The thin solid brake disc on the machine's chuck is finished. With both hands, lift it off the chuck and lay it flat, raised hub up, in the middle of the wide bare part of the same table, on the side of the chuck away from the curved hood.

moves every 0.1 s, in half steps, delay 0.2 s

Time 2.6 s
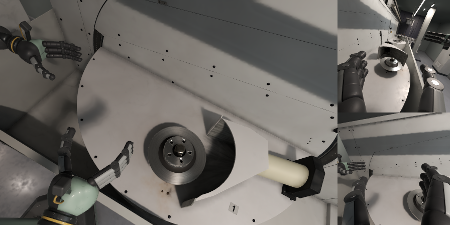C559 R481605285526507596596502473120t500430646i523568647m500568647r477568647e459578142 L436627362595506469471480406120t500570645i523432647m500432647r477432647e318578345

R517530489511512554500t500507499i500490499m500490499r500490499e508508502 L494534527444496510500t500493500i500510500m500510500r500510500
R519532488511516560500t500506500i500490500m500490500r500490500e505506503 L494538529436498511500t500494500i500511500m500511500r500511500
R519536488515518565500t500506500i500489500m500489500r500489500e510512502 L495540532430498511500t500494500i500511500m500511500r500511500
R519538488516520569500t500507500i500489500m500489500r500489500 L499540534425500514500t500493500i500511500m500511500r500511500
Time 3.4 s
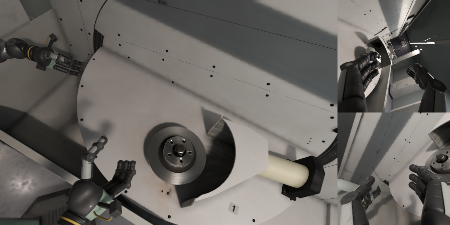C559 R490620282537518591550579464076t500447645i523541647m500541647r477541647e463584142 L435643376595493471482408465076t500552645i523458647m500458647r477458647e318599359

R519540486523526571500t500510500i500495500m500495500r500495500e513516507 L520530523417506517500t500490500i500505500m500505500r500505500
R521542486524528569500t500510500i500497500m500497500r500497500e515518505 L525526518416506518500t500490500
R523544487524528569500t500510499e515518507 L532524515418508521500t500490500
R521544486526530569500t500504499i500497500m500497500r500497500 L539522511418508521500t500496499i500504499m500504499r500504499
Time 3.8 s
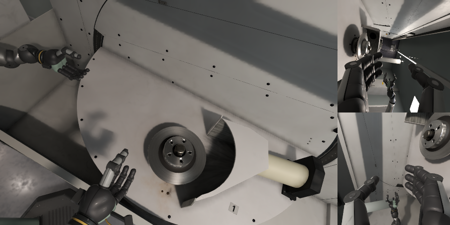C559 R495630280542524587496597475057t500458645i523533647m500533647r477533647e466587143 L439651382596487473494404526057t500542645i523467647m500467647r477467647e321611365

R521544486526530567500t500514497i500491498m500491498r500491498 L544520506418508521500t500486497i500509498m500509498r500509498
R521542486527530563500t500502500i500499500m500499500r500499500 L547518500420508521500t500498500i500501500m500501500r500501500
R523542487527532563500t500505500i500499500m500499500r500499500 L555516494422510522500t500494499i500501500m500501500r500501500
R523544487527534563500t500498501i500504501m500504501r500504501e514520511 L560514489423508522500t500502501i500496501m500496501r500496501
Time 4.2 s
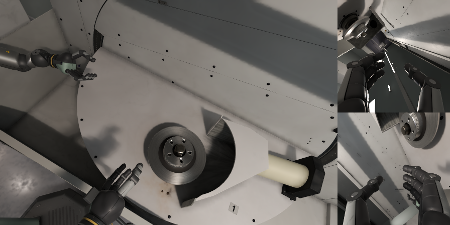C559 R500640278547531583445584499041t500469644i523527646m500527646r477527646e469592143 L448656385596486476510438578040t500531644i523473646m500473646r477473646e326618369

R523544489529534564500e514520511 L565512485427508525500
R525544489529536562500 L567514482429506525500
R527544488530536560500 L571514477433506526500
R527548488530536558500 L576514470437504527500t500501500
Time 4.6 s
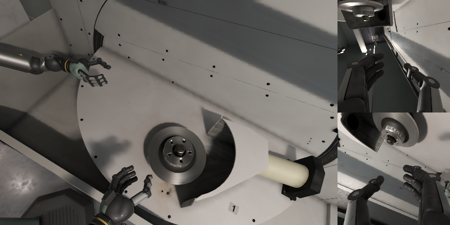C559 R506650275550538578417546531044t500468645i523530647m500530647r477530647e472598145 L462660383597489477522492597044t500531645i523470647m500470647r477470647e333624372

R527548490532538558500 L577516468438502529500
R526546491533538556500e514532511 L578518464442502530500
R529548490531538554500e513534513 L580522460445502529500
R531550490531538554500e512538509 L581524456448500532500
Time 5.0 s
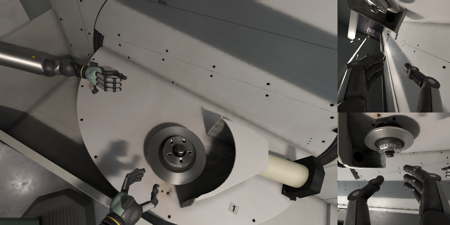C559 R513661274553543573420497560045t500468645i523530647m500530647r477530647e476606146 L479664377598498478521543588045t500532645i523470647m500470647r477469647e341630375

R531552490533540554500e513540513 L582530454450498534500
R531552490532540550500 L580532452454494533500
R531556490532540548500 L579538450458494534500
R531554490531540546500 L574542451462492535500
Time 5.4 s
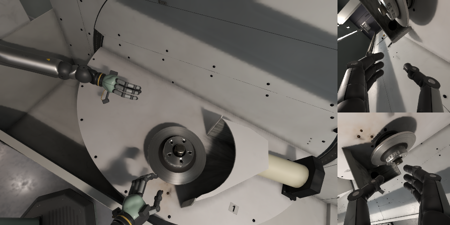C559 R520672272555548568450454573045t500468645i523530647m500530647r477530647e478613148 L498671368597511477506577564045t500532645i523469647m500469647r477469647e353636377

R530554492529540545500 L570546452466492535500
R530552492528536541500 L563550454470490534500e586516490
R528550492527534537500 L556552459472490533500
R524548491526532532500e503534513 L548550459477490532500
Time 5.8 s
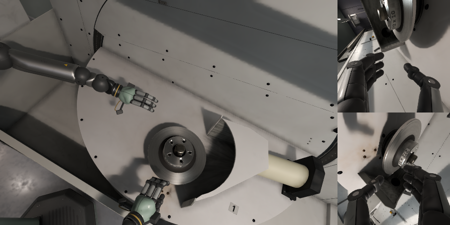C559 R527685271557553563492427568045t500468645i523530647m500530647r477530647e480623150 L514681358593529477482590540045t500532645i523469647m500469647r477469647e370642377

R523544491522530529500 L541550464481490529500
R520538492517526524500 L531544472486490526500
R516532493516522520500 L524542477489490522500
R512526492513518515500 L518534483492492519500
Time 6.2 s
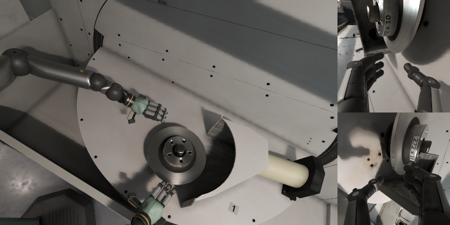C559 R533695269558556559526419552045t500468645i523530647m500530647r477530647e481631152 L524693351586545477460589522045t500532645i523469647m500469647r477469647e385645373

R510520494510514512500 L513526487493494513500
R505512495507508508500 L506514491496496507500
L501504494499498504500
R497502497500500500500
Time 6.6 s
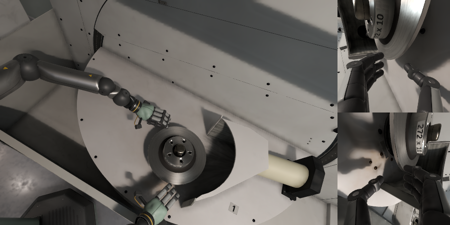C559 R536701269558558557541418541045t500468645i523530647m500530647r477530647e481636153 L528701347582554479448584514045t500532645i523469647m500469647r477469647e394646370

R497500497
hold
hold
hold
hold
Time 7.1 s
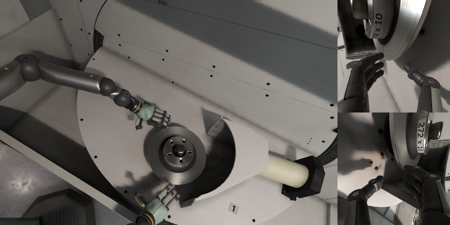C559 R536701269558559557542419541045t500468645i523530647m500530647r477530647e481637154 L528701347581555479447584514045t500532645i523469647m500469647r477469647e395647370

L497496495
hold
L497496497
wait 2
R508500512505500495500 L514504493499500496500
R516502528508500492500 L529510490498500491500
R525502536510500490500 L538512486496500489500
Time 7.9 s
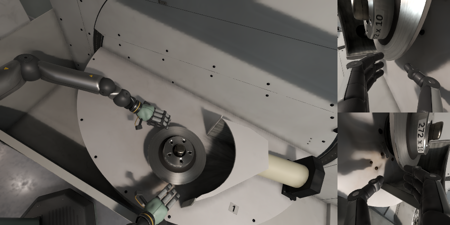C559 R536701269558559557542419541045t500468645i523530647m500530647r477530647e481636154 L528701347581555479447584514045t500532645i523469647m500469647r477469647e395646370

R529498535510500490500t500501500i500498500m500498500r500498500e506512530 L539508488497500487500t500498500i500502500m500502500r500502500
R527498535510500490500t500503500 L540504486499500487500
R528496533510500490500t500509498i500495499m500495499r500495499 L538500486499500487500t500491498i500505499m500505499r500505499
R527500528508500492500t500502500i500497500m500497500r500497500 L536500485496500489500t500498500i500503500m500503500r500503500
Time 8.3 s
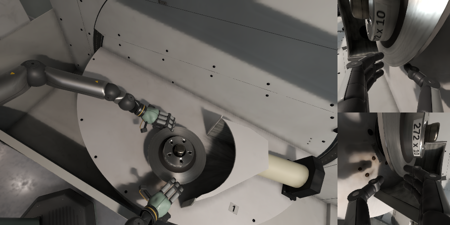C559 R541702276561552560537414536045t500468645i523530647m500530647r477530647e482640159 L536703345585548478454588512045t500532645i523470647m500470647r477470647e400651367

R525498526508500492500t500504500i500495500m500495500r500495500 L533498489496500489500t500496500i500505500m500505500r500505500
R520498519508500493500t500503501 L527498490498498491500t500497501i500504500m500504500r500504500
R513498513505500495500i500495500m500495500r500495500 L518498492499498494500i500505500m500505500r500505500e526506483
R505496505t500504500i500495500m500495500r500495500 L507496495t500496500i500505500m500505500r500505500
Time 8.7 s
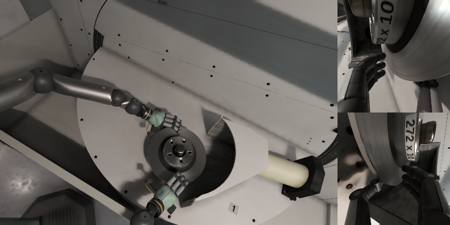C559 R548702283564544563532410531036t500473644i523526646m500526646r477526646e483643166 L545703343588540476461592510036t500528644i523474647m500474647r477474647e406655362

Rt500505500i500495500m500495500r500495500 Lt500495500i500505500m500505500r500505500
Rt500505500i500495500m500495500r500495500 Lt500495500i500505500m500505500r500505500
R498498498t500504500i500495500m500495500r500495500 Lt500495500i500505500m500505500r500505500
Rt500505500i500495500m500495500r500495500 Lt500495500i500505500m500505500r500505500
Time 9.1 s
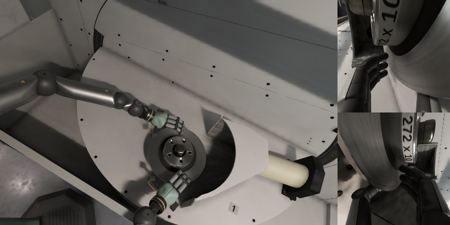C559 R550702285565541564530409529025t500477645i523520646m500520646r477520646e483645168 L548704342590538477463593509026t500524645i523480646m500480646r477480646e408655360

Rt500499500i500495500m500495500r500495500 Lt500495500i500505500m500505500r500505500
R498496500i500495500m500495500r500495500 L498496498t500501500i500505500m500505500r500505500
Ri500495500m500495500r500495500 L498494498t500501500i500505500m500505500r500505500
R497494497i500495500m500495500r500495500 Li500505500m500505500r500505500
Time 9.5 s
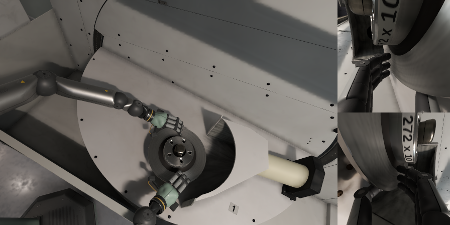C559 R550702285565541564530409529016t500480645i523514646m500514646r477514646e483645168 L547704342590538477463593509015t500519645i523486647m500486647r477486647e408655360

Ri500495500m500495500r500495500 L498494498i500505500m500505500r500505500
Ri500495500m500495500r500495500 Li500505500m500505500r500505500
R497494497t500502500i500499500m500499500r500499500 L497494497t500495498i500502499m500502499r500502499
Rt500515495i500494497m500494497r500494497 L497494497t500483493i500507496m500507496r500507496
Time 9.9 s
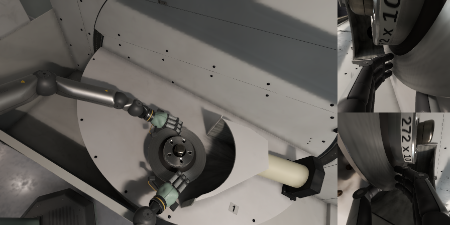C559 R550701285565541564530409529013t500478645i523509647m500509647r477509647e483645168 L548703342590538477463593509011t500520645i523491647m500491647r477491647e408655360

R497492497t500526488i500489494m500489494r500489494 L497490497t500472487i500512494m500512494r500512494
R495484497t500532483i500486492m500485492r500485492 L495482497t500468483i500514493m500514493r500514493
R493472496t500530484i500486493e503484503 L493470496m500514493
R493458494i500486493 L493458496
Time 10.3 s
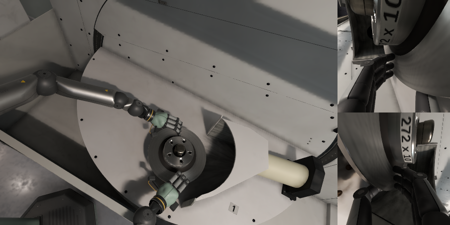C559 R550701285565541564530409529008t500480644i523506646m500506646r477506646e483645167 L548703342590538477463593509007t500518644i523494646m500494646r477494646e408655361

R493444494 L493440496
R493434494t500531484 L493426496
R492424492 L491420496
R492424492e504466501 L491422496
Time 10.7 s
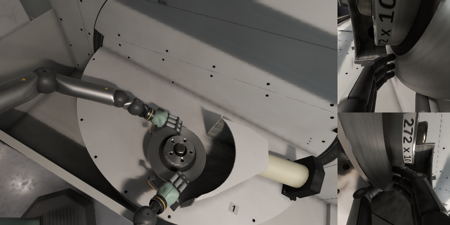C559 R550697285565541564530409529006t500480644i523505645m500504645r477502644e483642166 L548699342590538477463592509005t500519645i523496645m500496645r477497644e406653362

R495426495e504464501 L495424497
R495434495e503466503 L495432497
R495436495e503468503 L495432497
R493442494 L493438496
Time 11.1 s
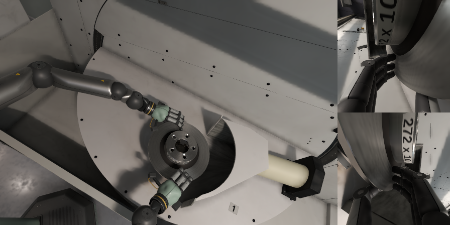C559 R549684285565541564529409528006t500480644i523505645m500504645r477502644e483636164 L547686342590538477463593509005t500519645i523496645m500496645r477498644e405648365

R493450494498500502500 L491448496
R493460492 L493456496
R493472494 L493470496e513488495
L493480496502502500500e511490494
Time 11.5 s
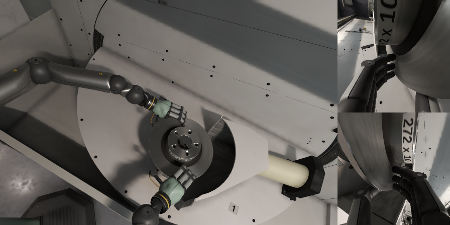C559 R550674285565541564529409528006t500480644i523505645m500504645r477502644e484630163 L547676342590538477463593509005t500519645i523496645m500496645r477498644e405644366

R493488494 Le516496493
hold
hold
hold
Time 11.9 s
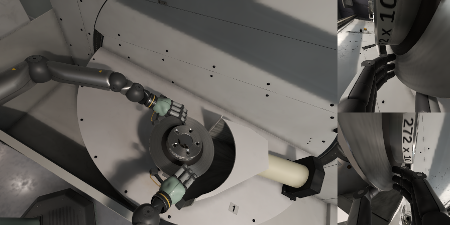C559 R550672285565541564530409528006t500480644i523505645m500504645r477502644e484629163 L547674342590538477463593509005t500519645i523496645m500496645r477498644e405643366

R492486492
R490486492 L491482494
R488484489 L489480494
R488482489 L487480495
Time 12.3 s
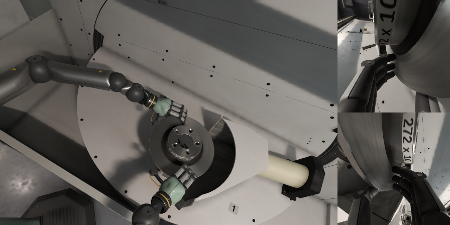C559 R550672285565541564530409528006t500480644i523505645m500504645r477502644e484629163 L547674342590538477463593509005t500519645i523496645m500496645r477498644e405643366

L489480495
R492486492
hold
hold
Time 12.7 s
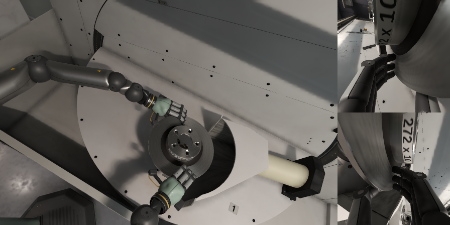C559 R549671284565541564529409528006t500480644i523505645m500504645r477502644e483629162 L547673341590538477463593509005t500519645i523496645m500496645r477498644e404643366

R485488503498498502500 L484484509
R476486515 L471482520500498500500e492494507
R465482531498496502500 L457480536500496500500e472490514
R458480542498494500500 L447478546502494498500e463490519
R452480551498492500500 L439478556502494498500e456490521
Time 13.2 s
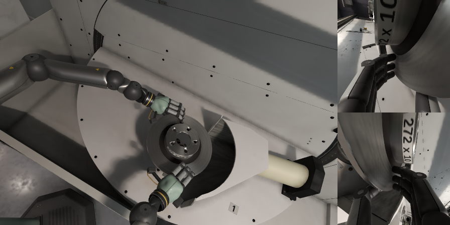C559 R547671287565541564530409529006t500480644i523505645m500504645r477502644e484629164 L544673344590538477463592509005t500519645i523496645m500497645r477498644e402642367

R448482558498492502500 L433480561500494500500e448488521
R446482560498494502500 L431480565500494500500e447492519
R446482562498492502500 L428480566502492500500e447492517
R446484562498492502500 L429482564502492500500e446488515
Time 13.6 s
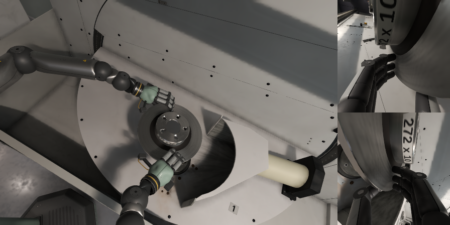C559 R538670301561541568528409530006t500480644i523505645m500503645r477502644e485629172 L532672358591538482463593507005t500519645i523496645m500497644r477498644e390640373

R446484562498492500500 L429482564502494500500e444484512
R444486561498492500500 L429484564502494500500e451488510
R446488562498494502500 L429484564500494498500e449488507
R445490564498492502500 L429486564500492498500e452486506
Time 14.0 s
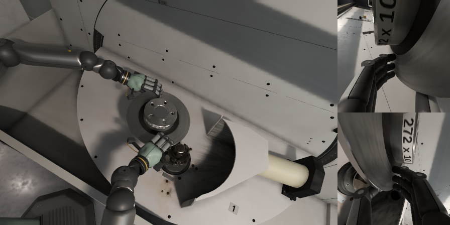C559 R527669316557541571526409532006t500480644i523505645m500503645r477502644e485628184 L518671373591538487462592505005t500519645i523496645m500497644r477498644e376638376

R444492561498492502500 L429488564502492500500
R444496561500492500500 L431490563502494500500
R446500562500492500500e481506569 L431496563502494500500
R448504560498492502500e478504571 L431502561502494500500
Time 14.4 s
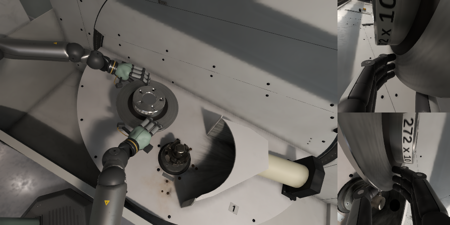C559 R516669332553541574524409533006t500480644i523505645m500503645r477502644e483629198 L504672388592538492462593503005t500519645i523496645m500497644r477498644e362635378

R448508560498492502500e472506572 L431506561502492500500
R446518558498494500500e468518571 L434514559502492500500
R449524554498494500500e467518568 L437520556502494498500
R455536547498494502500e466524562 L442532549502496500500
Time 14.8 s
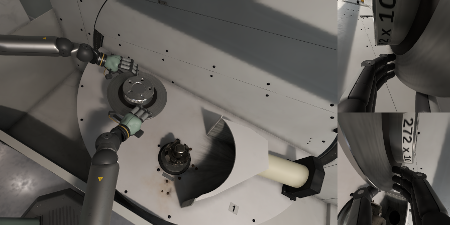C559 R505673347549541577523409534006t500480644i523505645m500503644r477502644e478631211 L490676402592538497462592501005t500519645i523496645m500497644r477498644e352632377

R460546540498494500500e462534561 L448542542502496500500
R469552530498496500500e464534552 L460546532502496498500
R475558521498496502500e466532544 L468554524502496502500
R481558512495496503500e467530540 L479552514501498506500
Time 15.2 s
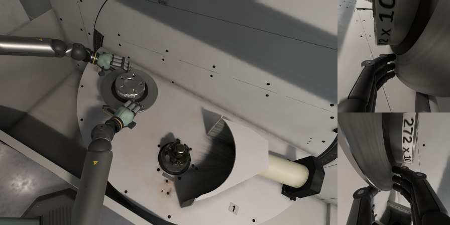C559 R497684360546541579521409535006t500480644i523505645m500503644r477502644e472637223 L479686414593538501462593499005t500520645i523496645m500497644r477498644e347631376

R487556505490498506500e467526538 L484550507501498513500
R490550500486500507500e466522534 L489544502502498517500
R491544496486498507500e468518534 L492538498502500517500
R493534494487498505500e468512532 L495528497501500515500
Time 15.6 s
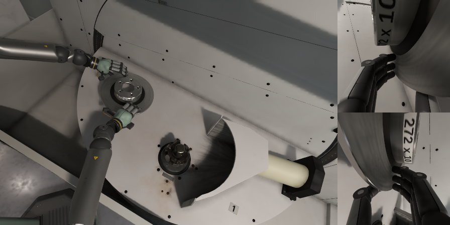C559 R494699364544545578523411539006t500480644i523505645m500503644r477501644e466644230 L476701418590544502456590498005t500520645i523496645m500497644r477498644e349635376

R493528492487500503500e468510532 L495526493501500515500
R493518492491500502500e474506527 L495516495502500509500
R493510492e477506520 L495506493503500505500
R494500490494498501500e482502517 L493496492
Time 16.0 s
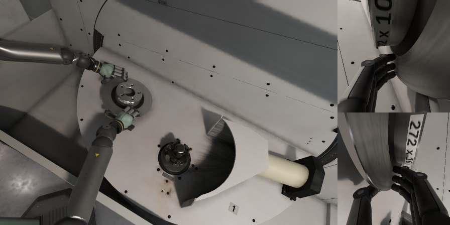C559 R494709365542552574527415545006t500479645i523506645m500503644r477499642e461648235 L476711419585552502448585498005t500520645i523496645m500497644r477499643e354637377

Re484498515
L493488492
R493490492
hold
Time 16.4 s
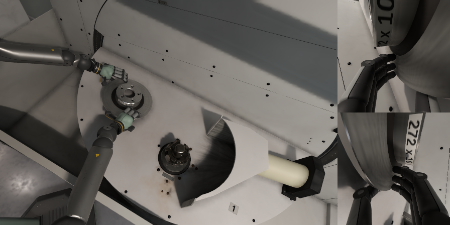C559 R494711365541553574527415545007t500479645i523506645m500503644r477500642e460650236 L475713419585553503447585498005t500520645i523496645m500497644r477499643e355638377

R495496495496500499500t500525489i500489496m500491496r500494498
R497494495t500509497i500496499m500497499r500498499
Rt500499500i500501500m500501500r500501500
R500484492
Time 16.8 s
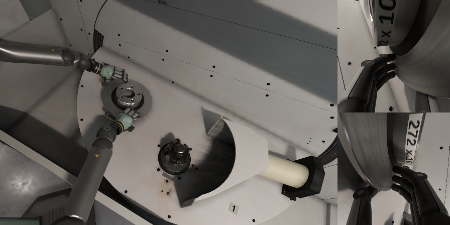C559 R494712365542552574526414545008t500478645i523506645m500503644r477499643e459650236 L475713419585553503447585498005t500520645i523496645m500497644r477499643e355638377

R501484486t500503499i500502500m500502500r500502500
R505484479t500505498i500502500m500502500r500502500
R508486473t500505498i500504500m500504500r500504500 L497494495499500504500t500474488i500509496m500508496r500507497
R510486465t500503498i500510501m500510501r500511502e514486491 L496492499t500491497i500503499m500503499r500502499
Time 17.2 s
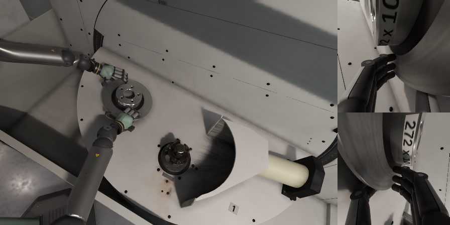C559 R494712365542552574526415546017t500470647i523507645m500504644r477500642e459650236 L476713418585552503448585499005t500520645i523497645m500497644r477498643e355638377

R511486461t500501497i500516501m500518502r500520503 L496488501t500501500i500499500m500499500r500499500
R509484457t500501497i500514501m500517502r500520503 L495484503
R506480456t500505497m500511501r500513502 L496484501t500497499i500498500m500498500r500498501
R502470464495498503500t500503499i500507501m500508501r500510502 L496486499t500495498i500498500m500498500r500498500
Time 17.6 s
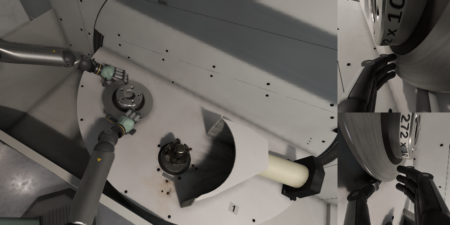C559 R496711360542553574526415546036t500463646i523519646m500517646r477515645e463649232 L476714418585552502448585498011t500527647i523497644m500497644r477499643e356639377

R503460470493498505500t500495500i500508500m500509500r500510501 L497488503t500495498i500496500m500498499r500497500
R499442465491500504500t500490501i500510500m500511500r500511500e518460485 L498486510t500497498i500490501m500490501r500489501
R496432454491502504500t500488501i500511500m500511500r500512500e521454480 L492486517t500499498i500483502m500483502r500482503
R491428449490500506500t500488501i500512500m500511500r500512500e522456472 L485486521t500501498i500483502m500483502r500482503
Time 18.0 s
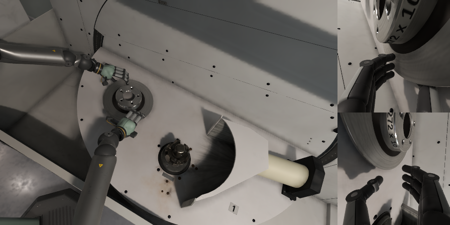C559 R497703353540556573528417549047t500465644i523529647m500529647r477529647e469644225 L477713419586552502448586498019t500531646i523493644m500494644r477495643e357640377

R486430444489500506500t500491500i500509500m500509500r500509500e521460472 L480488526m500488502r500487502
R482432443489500506500t500495500e518460473 L475484531
R479436444490500506500t500499500e516458475 L473478531t500500499i500494500m500493500r500493500
R481444447491500504500t500501500 L474464523502500509500t500503499i500491500m500491500r500491500
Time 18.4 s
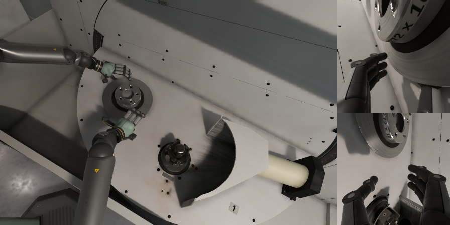C559 R496688343538562568530422554071t500453645i523541647m500541647r477541647e475634218 L476713423586551502449586498041t500535645i523476647m500476646r477476646e358640377

R482452449491500504500t500502500 L477446513501500513500t500506499i500489500m500489500r500489500
R483464457493500505500t500503500 L474428498501496515500t500507500i500488500m500488500r500488500
R487474466 L471416483500492516500t500506500i500489500m500489500r500489500
R492484480498500502500 L468418466498490518500t500500501
